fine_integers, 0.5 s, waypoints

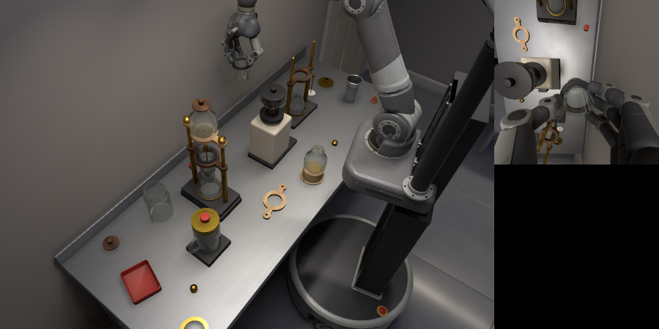R 640 -116 1196, 5 7 -100, 98 -22 3, 50, tips 0 -35 175, 30 27 177, 0 38 178, -30 28 177. Base. Camera 123 1011 2064, 26 -59 -77, -91 -41 1
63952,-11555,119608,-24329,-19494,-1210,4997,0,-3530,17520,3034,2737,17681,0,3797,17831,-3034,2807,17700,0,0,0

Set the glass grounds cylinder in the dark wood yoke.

59532,-24890,121362,-25369,-18242,-1203,3539,0,-2708,17335,3034,2716,17683,0,2596,17594,-3034,2859,17663,3,0,0
